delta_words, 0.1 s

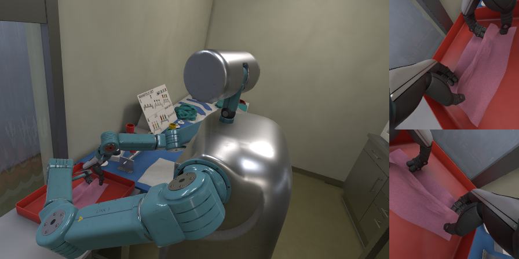R -319 696 805, 23 97 -6, -94 24 25, 34, tips 15 23 124, 21 71 125, 4 71 125. L -379 698 643, 20 97 -15, 76 -24 -60, 35, tips 15 -22 125, 21 -72 125, 4 -72 125. Base. Camera 724, 7 41 91, 98 -17 0

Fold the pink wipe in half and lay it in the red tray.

R up 1 close 1t500500500i500500500m500500500 L up 2 close 1t500499500i500499500m500501500 B500500500
